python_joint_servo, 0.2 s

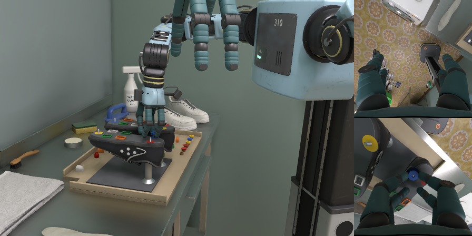R joints 86 47 -101 118 76 -77 -27, 413 -136 1075, 8 2 -100, -19 98 0, 17, tips 19 -16 131, 19 17 131, -19 15 131, -19 -15 131. L joints -11 128 20 93 -52 93 -75, 430 389 1361, 0 0 -100, 0 -100 0, 112, tips 19 66 131, 19 -66 131, -19 -66 131, -19 66 131. Torso joints 889. Base. Camera 574 853 1413, -23 -93 -28, -97 23 3
right.servo_j([1.499, 0.817, -1.764, 2.067, 1.329, -1.337, -0.473])
right.gripper.move(0.017)
right.move_thumb(0.019, -0.016, 0.131)
right.move_index(0.019, 0.017, 0.131)
right.move_middle(-0.019, 0.015, 0.131)
right.move_ring(-0.019, -0.015, 0.131)
left.servo_j([-0.185, 2.240, 0.353, 1.627, -0.908, 1.629, -1.308])
left.gripper.move(0.112)
left.move_thumb(0.019, 0.066, 0.131)
left.move_index(0.019, -0.066, 0.131)
left.move_middle(-0.019, -0.066, 0.131)
left.move_ring(-0.019, 0.066, 0.131)
torso.move(0.889)
base.move(0.000, 0.000, 0.000)

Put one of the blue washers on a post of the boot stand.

right.servo_j([1.493, 0.814, -1.767, 2.062, 1.322, -1.332, -0.473])
right.gripper.move(0.013)
right.move_thumb(0.019, -0.014, 0.131)
right.move_index(0.019, 0.015, 0.130)
right.move_middle(-0.019, 0.016, 0.131)
right.move_ring(-0.019, -0.016, 0.131)
